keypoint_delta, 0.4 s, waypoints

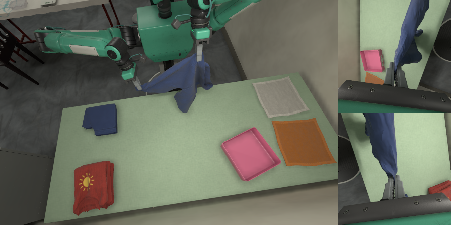R -190 633 426, 24 93 -27, 6 -29 -96, 3. L 92 493 468, 5 93 -36, -12 36 92, 4. Base. Camera 947, -6 91 40, 100 6 0

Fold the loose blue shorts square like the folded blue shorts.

R504532451492503509493508517 L506546453499506517500505508 B500500500
